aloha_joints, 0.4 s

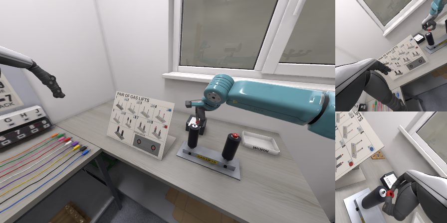R joints 119 15 -96 77 -107 70 -122, 664 -33 204, 0 0 -100, 99 14 0, 6, tips 18 32 108, 18 61 109, 6 45 63. L joints 156 79 -81 118 104 -109 41, 380 365 398, 0 0 -100, -100 0 0, 96, tips 15 12 123, 21 -106 124, 4 -106 125. Torso joints 172. Base. Head 12 29. Camera 219 19 500, 86 18 -48, 21 -98 0
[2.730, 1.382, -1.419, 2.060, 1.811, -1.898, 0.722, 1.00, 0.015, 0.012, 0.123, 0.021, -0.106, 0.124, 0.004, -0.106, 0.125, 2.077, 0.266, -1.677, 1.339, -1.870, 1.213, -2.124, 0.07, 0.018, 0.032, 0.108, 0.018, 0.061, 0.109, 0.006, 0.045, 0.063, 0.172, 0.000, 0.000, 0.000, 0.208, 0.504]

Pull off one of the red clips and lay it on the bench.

[2.730, 1.382, -1.419, 2.060, 1.811, -1.898, 0.722, 1.00, 0.015, 0.012, 0.123, 0.021, -0.106, 0.124, 0.004, -0.106, 0.125, 2.034, 0.591, -1.705, 1.772, -1.944, 1.116, -2.154, 0.00, 0.018, 0.040, 0.102, 0.020, 0.050, 0.102, 0.006, 0.046, 0.061, 0.172, 0.000, 0.000, 0.000, 0.207, 0.504]
